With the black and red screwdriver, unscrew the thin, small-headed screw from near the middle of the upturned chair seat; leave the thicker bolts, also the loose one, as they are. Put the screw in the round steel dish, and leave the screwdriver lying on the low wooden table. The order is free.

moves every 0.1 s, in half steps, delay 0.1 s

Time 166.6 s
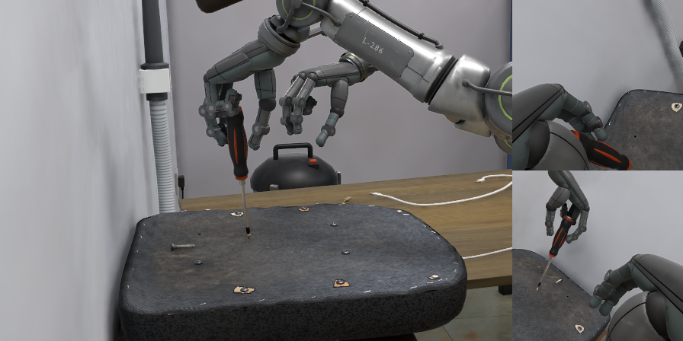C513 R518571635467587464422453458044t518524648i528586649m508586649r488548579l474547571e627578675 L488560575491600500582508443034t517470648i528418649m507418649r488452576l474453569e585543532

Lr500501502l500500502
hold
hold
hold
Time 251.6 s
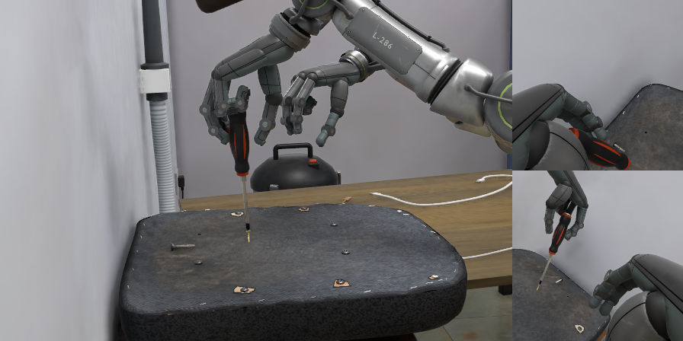C513 R518571635467587464422453458044t518524648i528586649m508586649r488548579l474547571e627578675 L489558574492600499595507468035t518471647i528418649m508418649r488452575l474452568e587546536

L493494509500580504500r500500503
L498494505501550504500l501500501
Lr500500502l500501501
Ll500501501
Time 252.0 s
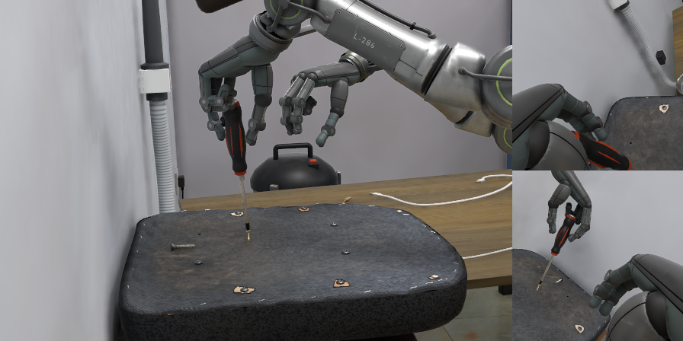C513 R518571635467587464422453458044t518524648i528586649m508586649r488548579l474547571e627578675 L487558576490600502573508432035t518471647i528418649m508418649r488452578l475452570e584538531

hold
hold
Lt500499501i500502500m500503500
Lt500495501i500506500m500507500
Lt500492500i500509500m500510500
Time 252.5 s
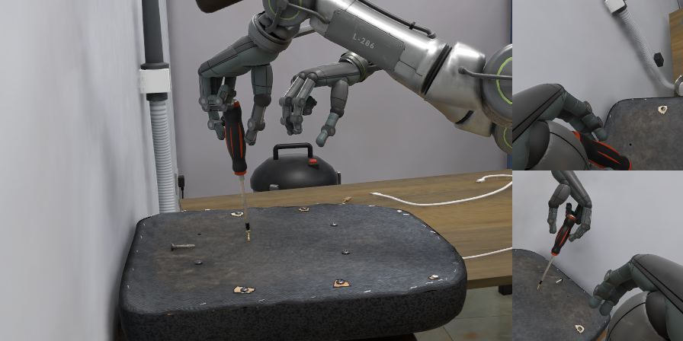C513 R518571635468587464422453458044t518524648i528586649m508586649r488548579l474547571e627578675 L487558576490599502572509431033t518470648i528419649m508419649r488452578l474453571e584538530

Li500504500m500506500
Lt500500499i500505500m500500499
L503498501500502500500t500496499i500501500m500504498
Lt501486496i499506498m499509496r500500498l501500498
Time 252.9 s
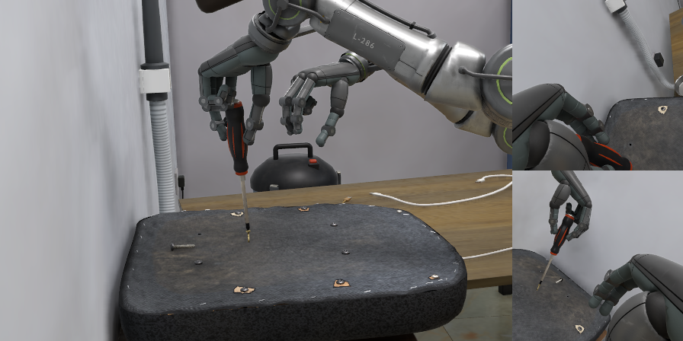C513 R518571635467587464422453458044t518524648i528586649m508586649r488548579l474547571e627578675 L487558576490599502572509431025t518468648i528426649m508423650r488452578l474453571e584538530

Lt502475493i498509497m499513496r500500496l501499497
Lt502472491i498511496m499514495
L504500499500498500500r500500497l501499497
L504502499500486500500t502479494i499509497m500511496r500500497l501499497
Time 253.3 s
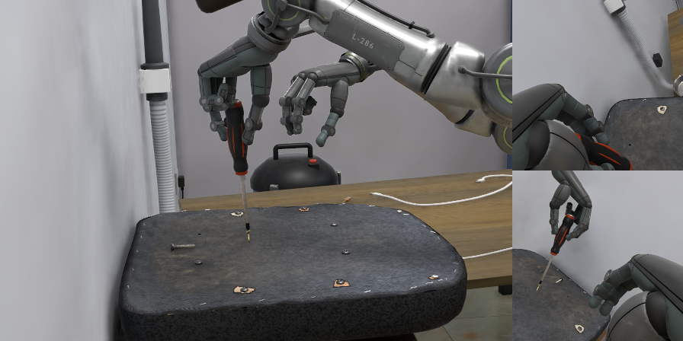C513 R518571635468587464422453458044t518524648i528586649m508586649r488548579l474547571e627578675 L487558576490599502571509431021t518465648i528427649m507425649r488452575l475452568e584537530

L507506495502460499500t501482495i499508498m500510496r500500497
L510508492503434497500t501480494i499508497m500511496r500499497l500500497
L513508488503416497500t502477493i498509497m500512495r500499497l500500497
L516508487506404498500t504475492i498510496m499514494r500499497
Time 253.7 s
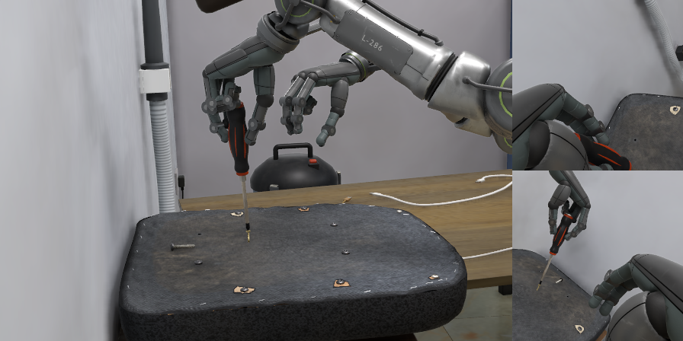C513 R518571635467587464422453458044t518524648i528586649m508586649r488548579l474547571e627578675 L488558575491600501587509451021t516465648i528428648m507425649r488451571l475452564e585542531

L520508490506398498500t507474492i498510497r500499497l500499497
L525508492506390500500
L528508495504384500500r499499498
L531508503504382500500
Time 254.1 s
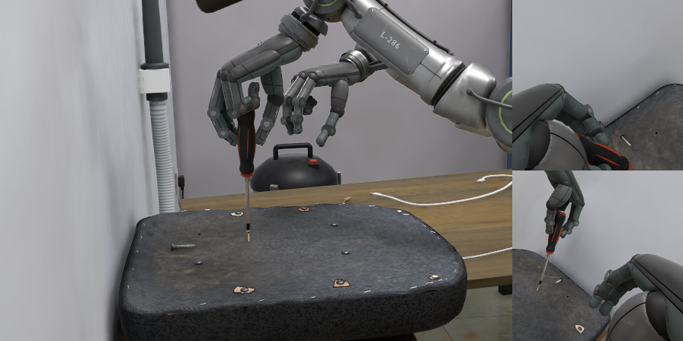C513 R518571635467587464422453458044t518524648i528586649m508586649r488548579l474547571e627578675 L491559573491600500599509510020t515464647i528428648m507425649r489450568l474451561e588549540

L533508506503382501500
L528506510501400502500t508474491i498511496r500498499
L522506511498424501500
L515506509498444501500
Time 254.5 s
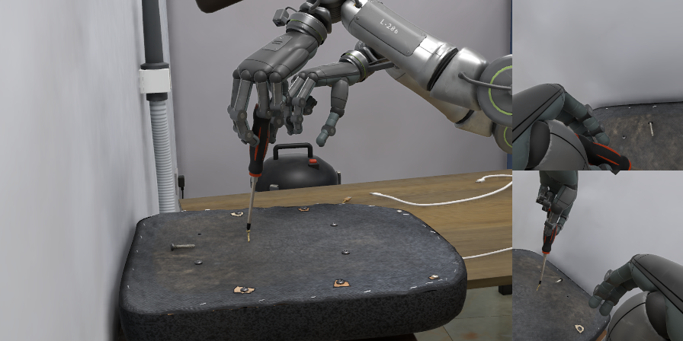C513 R518571635467587464422453458044t518524648i528586649m508586649r488548579l474547571e627578675 L496559574491600498572508569020t515464647i528428648m507425649r488449567l474451561e590544554

L512506508500454500500
L512506508500456500500
L512506508499458498500
L511506506499468498500
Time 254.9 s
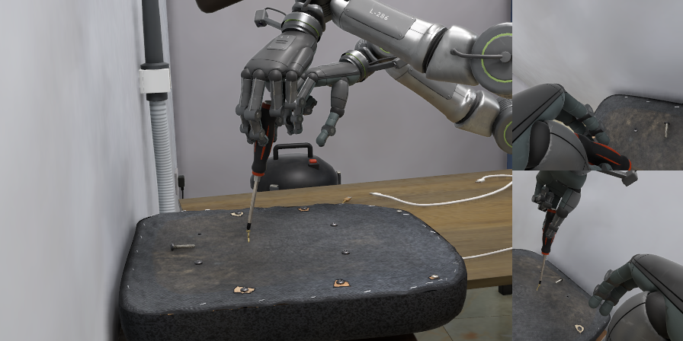C513 R518571635467587464422453458044t518524648i528586649m508586649r488548579l474547571e627578675 L497559575491599495550509586020t516464647i528427648m507425649r488448567l474451561e590533561

Lt508475491
L506506498500492500500
hold
hold
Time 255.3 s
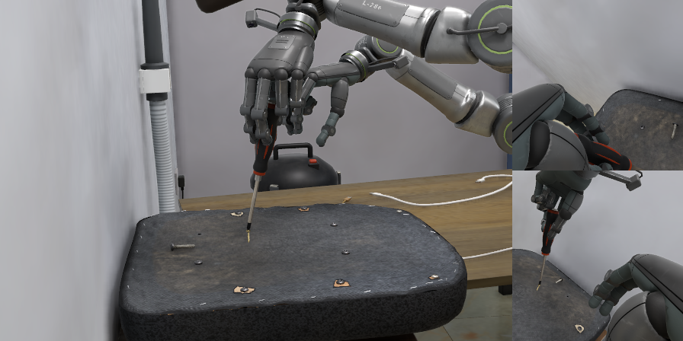C513 R518571635467587464422453458044t518524648i528586649m508586649r488548579l474547571e627578675 L498559576492599494540509591020t516464647i528427648m507425649r488448567l474451561e590524565

L502506495501514497500t507477493m500513495
L501506491499528498500t503490498i499505499m500506498
L498506486499538498500t499500500i500499500m500499500
L497506486499542498500t499500500
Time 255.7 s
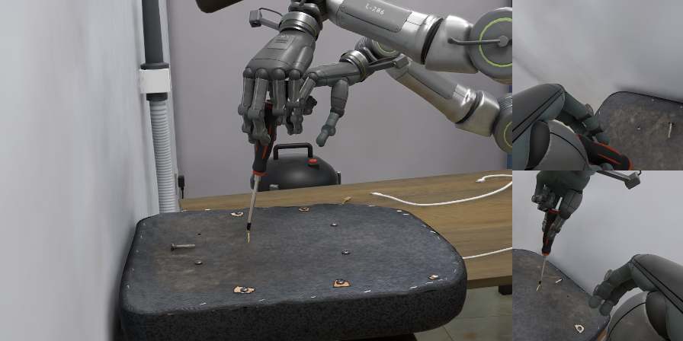C513 R518571635467587464422453458044t518524648i528586649m508586649r488548579l474547571e627578675 L498559576491599495549509587021t517465648i528427648m507425649r488448567l474451561e590528563

L495504487499542498500t500500499i500499500m500499500
L495502487499544498500t500500499i500499500m500499500
L488498487497562499500t500501500i500498500m500498500
L482496488497586497500t500504500i500495500m500494500r500501502l500501502
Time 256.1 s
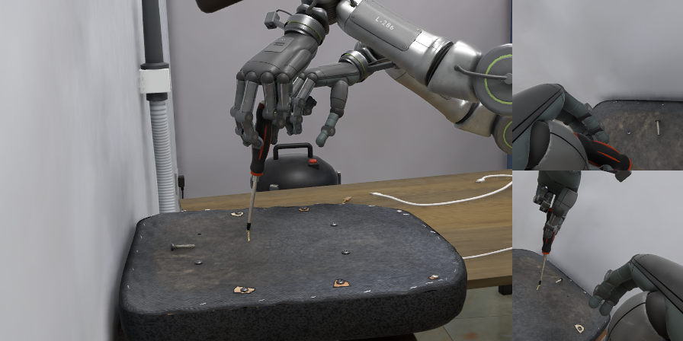C513 R518571635468587464422453458044t518524648i528586649m508586649r488548579l474547571e627578675 L496560574492600496569509571025t516467647i528424649m507424649r488448567l474451561e590540557

L475492491495606498500t501505501i500494500r500500504l501503503
L474490493495616498500m501496500r500501505l501502506
L476488499496616500500t501501501m501499500r500504505l500501504
L478488505496612501500r500503505l500500503
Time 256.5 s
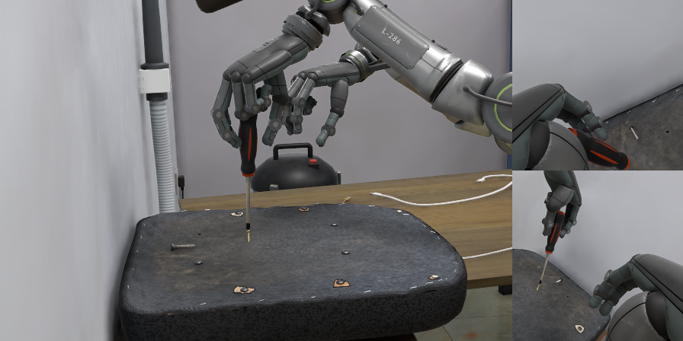C513 R518571635467587464422453458044t518524648i528586649m508586649r488548579l474547571e627578675 L492559573492600498598508517035t517471648i528418649m507418649r488449571l475453565e589548546

L482490509497608503500r500501505l500500502
L487492510497602503500r500499504l501500502
L489494511497596503500r500500503l501500502
L493494509500580504500l500500502
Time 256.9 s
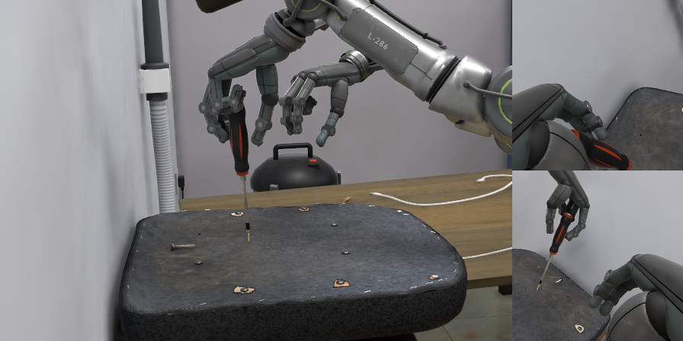C513 R518571635467587464422453458044t518524648i528586649m508586649r488548579l474547571e627578675 L488558575491600499589508454035t517471648i528418649m508418649r488452577l474453568e586545534

L497494508501550504500r500501501l500500502
L501494502r500500501l500500502
hold
hold
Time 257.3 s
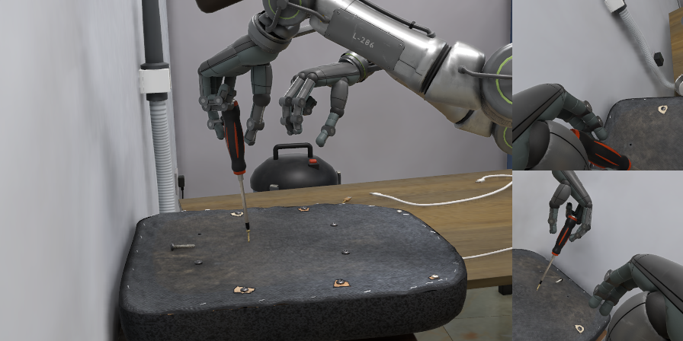C513 R518571635467587464422453458044t518524648i528586649m508586649r488548579l474547571e627578675 L487558576490599502572509431035t517471648i528418649m508418649r488452578l474453571e584537530

hold
Ri500501501
Rt500494502i499509503m499491495
Rt499481502i495519502m498478479
Rt500472501i494527500m499467457
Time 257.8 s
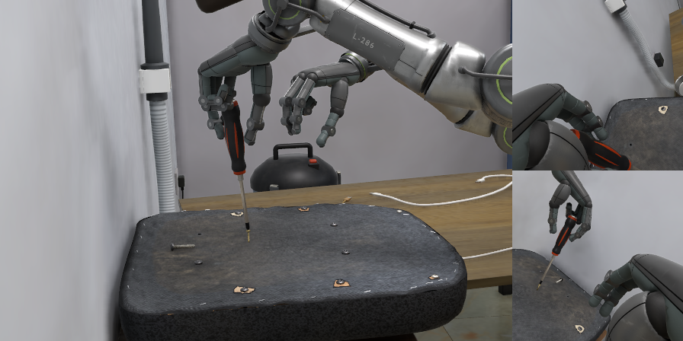C513 R518571635468587464422453458048t518521649i528592651m507581646r488548579l474547571e627578675 L487558576490599502572509431035t517471648i528418649m508418649r488452579l474453571e584537530

Rt500471498i494528497m501476450
Rt501480497i494518497m501489467
Ri495509497m501499483
Rt500496499i497502499m500499493
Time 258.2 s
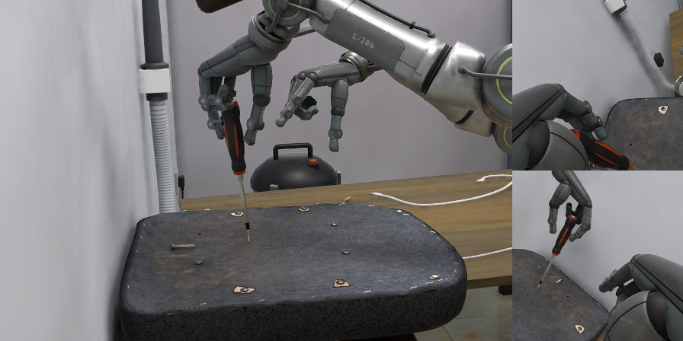C513 R518571635467587464422453458080t518490648i520623648m507552595r488548579l474547571e627578675 L487558576490599502572509431035t517471648i528418649m508418649r488452579l474453571e584537530

Rm500500495
Rt500503501i500493502 Lt501496500i500501501m500503500
Rt500507501i500489502 Lt501493500i500505501m500507500
Rt500510501i500488501 Li500508500m500510500
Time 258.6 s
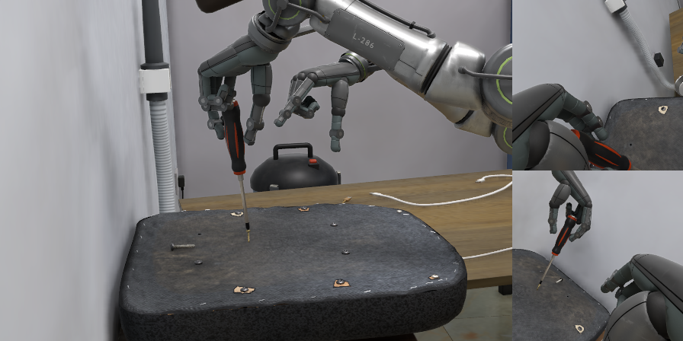C513 R518571635467587464422453458079t518489647i518620649m507552589r488548579l474547571e627578675 L487558576490599502572509431032t518469648i528418649m508419649r488452579l474453571e584537530

Rt500511500i500490500 Lt500495500m500506500
Rt500510500i500491500 Lt500500499i500507499m500500499
Rt500510500i500490500 Lt500494498i499502499m500503498
Rt500510500i500490500 Lt501484495i499505498m499509496r500500497l501500498
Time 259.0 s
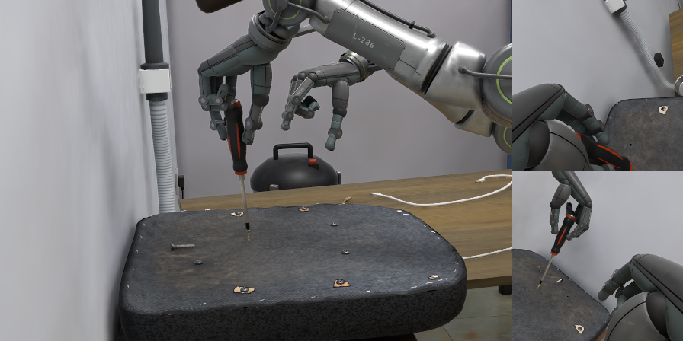C513 R518571635467587464422453458059t518502648i518606650m507552589r488548579l474547571e627578675 L487558576490599502572509431024t518466648i529427649m508424650r488452579l474453571e584537530

Rt500511500i500490500 Lt502475492i498508497m499513495r500500496l501500497
Rt500510500i500490500 Lt501480494i499507498m499511496
Rt500510500i500490500 Lt501482495r500500496l501499497
Rt500510500i500489500 Ll501499497
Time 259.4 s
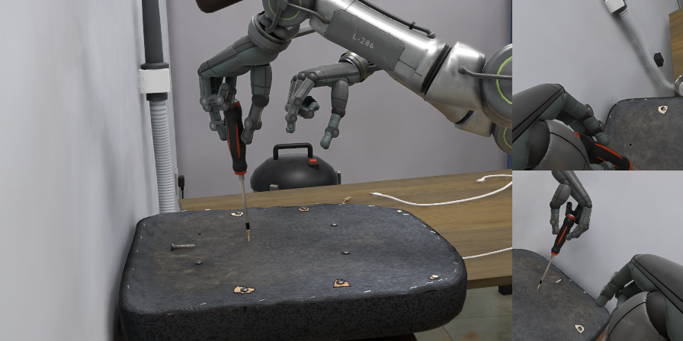C513 R518571635468587464422453458040t518515648i518593650m507552589r488548579l474547571e627578675 L487558576490599502572509431020t518463648i528427648m507425649r488452575l475453568e584537530

Rt500510500i500489500 Lr500500497
Rt500510500i500494500 Lr500500497l500500497
Rt500510500i500494500
Rt500503499i500493498m500500499l501500499 Lr500499497l500500497
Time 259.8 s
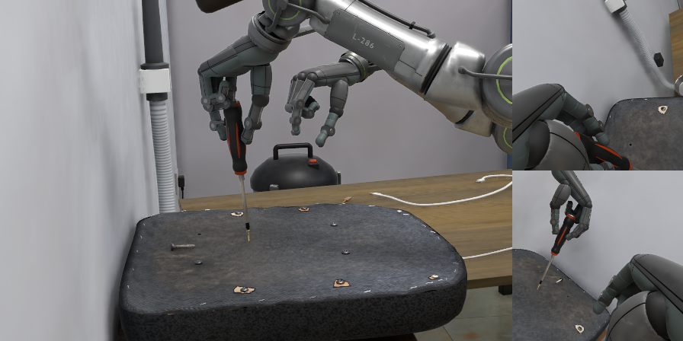C513 R518571635468587464422453458023t518527648i518583650m507552588r488548579l474547571e627578675 L487558576490599502572509431020t518464648i528427648m507425649r489452571l475452564e584537530

Ri500498500m501500500l501500500
Rt500501500i500498500 Lr499499497l500499498
Rt500504500i500497500
Rt501514497i502486496m500500497r500500497l500500498
Rt499500500i499500500m499500500r499500500l499500500 Lt500482495r500498499l500499499
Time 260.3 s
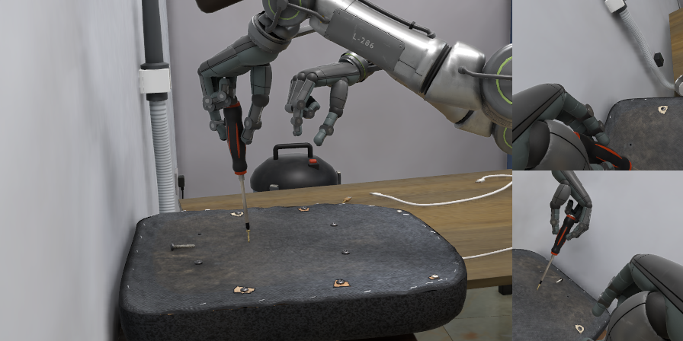C513 R518571635468587464422453458017t518531648i519578649m508552588r488548579l475547571e627578675 L487558576490599502572509431020t518464648i528427648m507425649r488451568l474452561e584537530

Rt500499501l500500501
Rt499495502r500500502l500500501 L504500500
L504504499500488500500
L507506495501462497500
